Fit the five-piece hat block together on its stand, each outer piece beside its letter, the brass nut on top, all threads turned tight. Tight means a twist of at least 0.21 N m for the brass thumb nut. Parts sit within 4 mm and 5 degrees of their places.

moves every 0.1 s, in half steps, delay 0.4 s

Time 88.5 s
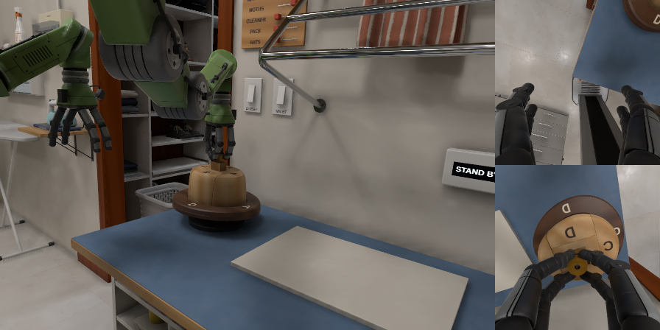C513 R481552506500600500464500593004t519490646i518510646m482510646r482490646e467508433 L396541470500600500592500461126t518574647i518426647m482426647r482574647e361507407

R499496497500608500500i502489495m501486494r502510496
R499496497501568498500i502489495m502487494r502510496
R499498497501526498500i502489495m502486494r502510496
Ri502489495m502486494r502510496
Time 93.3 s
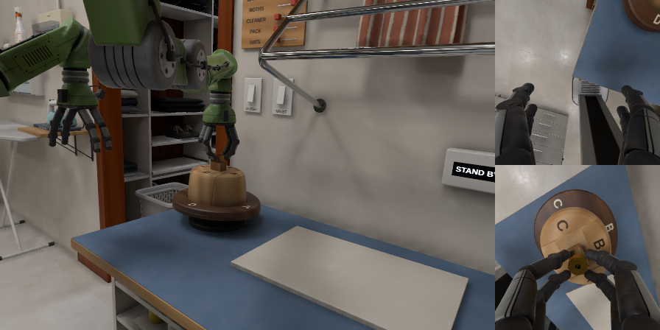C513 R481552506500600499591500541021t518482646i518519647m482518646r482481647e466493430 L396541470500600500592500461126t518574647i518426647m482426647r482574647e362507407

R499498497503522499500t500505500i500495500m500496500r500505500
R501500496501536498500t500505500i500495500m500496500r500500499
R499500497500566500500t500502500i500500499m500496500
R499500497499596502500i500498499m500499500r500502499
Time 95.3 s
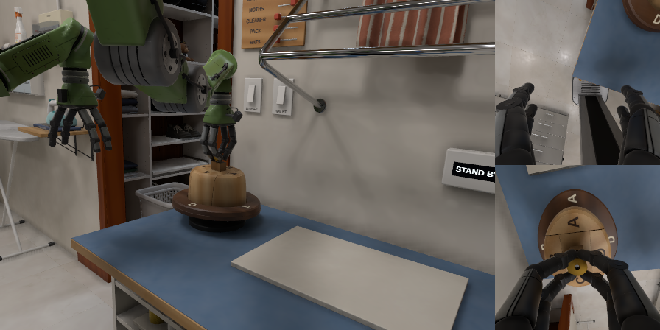C513 R481552506500600500415500447000t519493645i518508645m482511646r482491646e466505431 L396541470500600500592500461126t518574647i518426647m482426647r482574647e362507407

R500498500500614500500
R500498500500614500500
R500498500500616500500
R501498498500616500500
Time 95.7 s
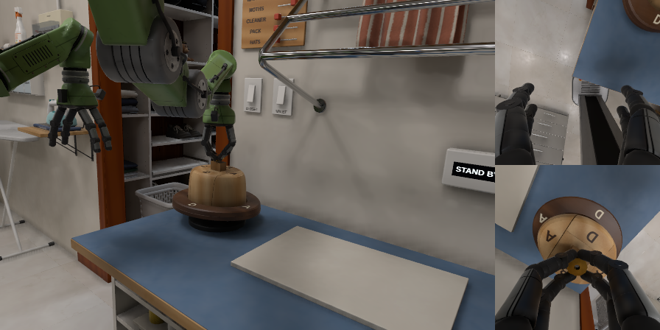C513 R481552506501600500407500537000t519493645i518507645m482511646r482491646e466507432 L396541470500600500592500461126t518574647i518426647m482426647r482574647e362507407

R499498497500616500500
R499498497502616501500
R499498497502616501500
R499498497500616500500
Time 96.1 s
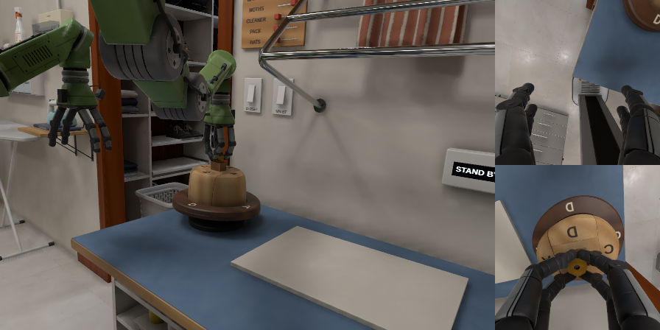C513 R481552506501600500464500593000t519493645i518507645m482511646r482491646e466509433 L396541470500600500592500461126t518574647i518426647m482426647r482574647e362507407

R499498497500616500500
R499498497500606500500
R499498497502568501500
R498498499502528501500
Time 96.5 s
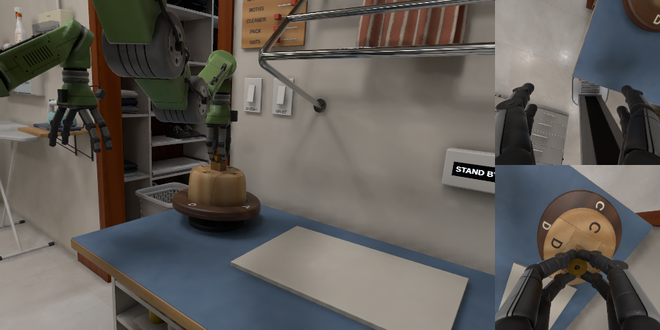C513 R481552506501600500545500589000t519493645i518507645m482511646r482491646e466510433 L396541470500600500592500461126t518574647i518426647m482426647r482574647e361507407

hold
Rt499505498i500492496m500490496r500510496
R498498499500498500500i500491496
R498498499500494500500t499502499i500496497m500494497r500506497
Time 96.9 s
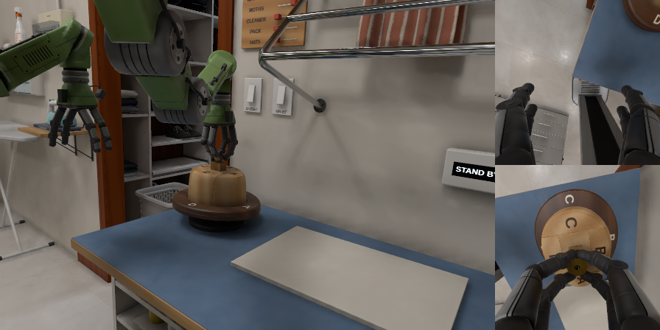C513 R481552506500600500577500563000t519493645i518507645m482511646r482491646e467510433 L396541470500600500592500461126t518574647i518426647m482426647r482574647e361507407

R499498497500484500500t499495501i500504500m500501500r500498500
R498498496500450500500t499490501i500510501m500507500r500492500
R499498497500414500500t499489502i500511502m500507501r500491501
R498498496500394500500t499489502i500510502m500507501r500491501
R499496497500388500500t500496501i500504501m500503501r500495501
